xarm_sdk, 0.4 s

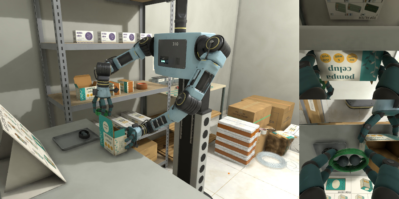R 447 -166 158, 11 0 -99, 0 100 0, 61, tips 19 -36 131, 19 41 131, -19 37 131, -19 -42 131. L 433 -47 47, 100 0 0, 0 100 0, 112, tips 18 73 127, 19 -75 125, -19 -75 126, -19 74 126. Base. Camera 914 724 509, -64 -72 -28, -75 67 1
right.set_servo_cartesian([447.0, -166.0, 157.7, -180.0, 6.2, 179.8])
right.set_gripper_position(465)
right.move_thumb(19.3, -36.0, 131.0)
right.move_index(18.6, 41.4, 131.3)
right.move_middle(-18.6, 36.5, 131.1)
right.move_ring(-18.6, -42.2, 131.2)
left.set_servo_cartesian([432.9, -47.1, 46.7, 40.2, 89.8, 39.9])
left.set_gripper_position(850)
left.move_thumb(18.1, 73.3, 126.5)
left.move_index(18.6, -75.4, 125.5)
left.move_middle(-18.6, -74.6, 125.8)
left.move_ring(-18.6, 73.9, 126.0)
base.move(0.0, 0.0, 0.0)

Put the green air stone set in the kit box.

right.set_servo_cartesian([452.4, -57.2, 149.0, -180.3, 2.2, 180.1])
right.set_gripper_position(348)
right.move_thumb(18.0, -31.3, 130.5)
right.move_index(18.6, 27.6, 130.4)
right.move_middle(-18.6, 27.2, 130.3)
right.move_ring(-18.6, -28.1, 130.2)
left.set_servo_cartesian([433.3, -46.7, 46.1, -57.4, 89.8, -57.6])
left.move_thumb(18.2, 57.6, 132.4)
left.move_index(18.6, -61.9, 131.3)
left.move_middle(-18.6, -47.6, 134.8)
left.move_ring(-18.6, 58.3, 132.0)
base.move(-0.1, 0.1, 0.0)
